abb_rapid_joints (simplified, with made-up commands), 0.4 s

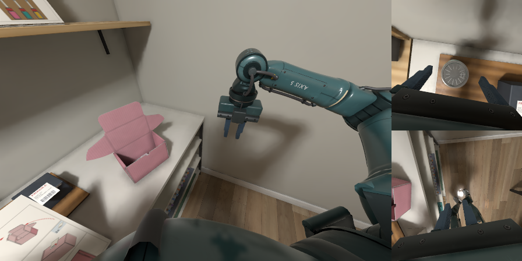R joints 88 56 -72 120 -83 104 -88, 385 -222 1130, 1 1 -100, -48 -88 -1, 27. L joints 102 96 -116 67 87 -58 22, 335 749 988, 23 26 -94, 73 -68 -1, 110. Torso joints 488. Base. Head -15 41. Camera 110 -23 1423, 72 -20 -66, -27 -96 0
T_ROB_R: MoveAbsJ [87.7,56.3,-72.2,119.5,-83.2,103.7,-87.6], v10, fine, tool0;
T_ROB_R: g_MoveTo 27.1;
T_ROB_L: MoveAbsJ [102.2,95.5,-116.3,67.4,86.6,-57.8,21.8], v10, fine, tool0;
T_ROB_L: g_MoveTo 110.0;
Set_torso [487.7];
Set_base [0.0,0.0,0.0];
Set_head [-15.4,41.3];

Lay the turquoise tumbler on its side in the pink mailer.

T_ROB_L: MoveAbsJ [97.6,92.6,-121.4,64.7,92.2,-49.6,21.5], v100, fine, tool0;
Set_base [0.0,-0.2,0.0];
